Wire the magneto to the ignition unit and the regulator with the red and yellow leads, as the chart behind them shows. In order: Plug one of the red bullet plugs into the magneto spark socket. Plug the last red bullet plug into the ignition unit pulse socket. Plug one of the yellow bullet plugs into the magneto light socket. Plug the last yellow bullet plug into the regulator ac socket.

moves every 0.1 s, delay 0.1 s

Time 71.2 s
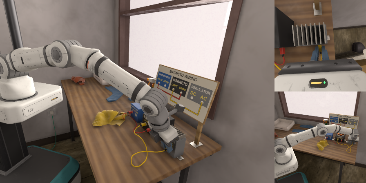C520 R534603371534592520550500413011e435521399

R498499500500499500519
hold
hold
hold
R499499500
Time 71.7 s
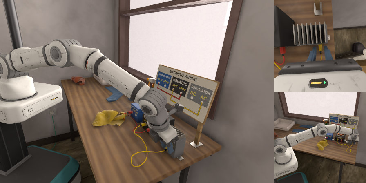C520 R534603371534592520550500414030e435520399

R497493500
R494485501
R485476507
R475472514500501500500
R466472521500507500500
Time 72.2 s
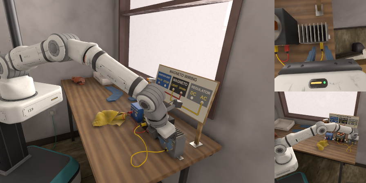C520 R531598372534592520550500414030e433513400

R460477525500513500500
R459482527500517501500
R460487527500519502503
R464492525500520502500
R466493524500520502506
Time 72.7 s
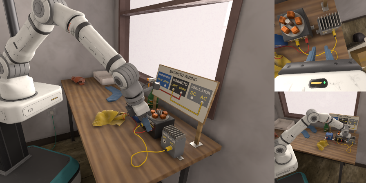C520 R512587384538592512529500404030e419482410

R469494523500519501500
R470495522500519501504
R471497522500520501500
R471497521500520502504
R472498522500520502500
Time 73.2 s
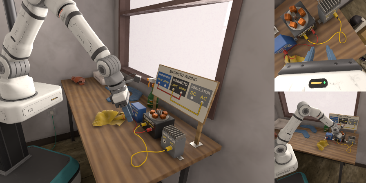C520 R495584395538592498494500400040e408468420

R472498522501520501504
R472499522501520501500
R471499522501520501504
R470500524501520501500
R469500525501521501504
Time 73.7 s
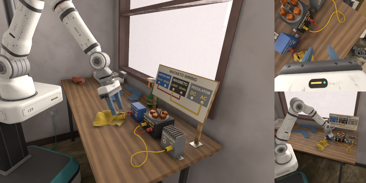C520 R482583405534593487463500407051e400460430

R468501527500521501500
R467502529500520501504
R465504532501520501500
R464506534501519501500
R469507532501514501500
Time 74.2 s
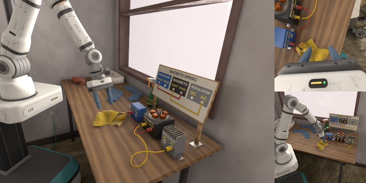C520 R464584421525593475431500428060e393455439

R476507527501508501500
R484505519
R491504512
R496503507
R497502504500501500500
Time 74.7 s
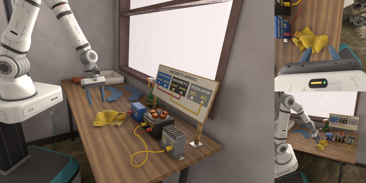C520 R452587433521594473421500438060e390454445

hold
R500500501500500500500
hold
hold
R500507500500500500509
